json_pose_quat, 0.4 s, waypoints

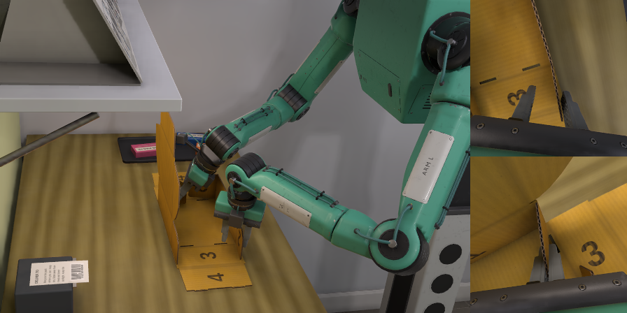R 569 -189 26, 50 -16 -85, -30 -95 1, 2. L 467 66 49, -2 -21 -98, -90 43 -8, 40. Base. Camera 822 1290 862, -24 -87 -42, -97 22 9
{"right": {"position": [0.569, -0.189, 0.026], "rotation": [0.045, 0.950, -0.144, 0.272], "gripper": 0.002}, "left": {"position": [0.467, 0.066, 0.049], "rotation": [0.065, 0.527, -0.843, 0.086], "gripper": 0.040}, "base": [0.000, 0.000, 0.000]}

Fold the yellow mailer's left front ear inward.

{"right": {"position": [0.566, -0.190, 0.019], "rotation": [0.041, 0.945, -0.150, 0.287], "gripper": 0.004}, "left": {"position": [0.499, 0.046, 0.048], "rotation": [0.018, 0.335, -0.941, 0.053]}}
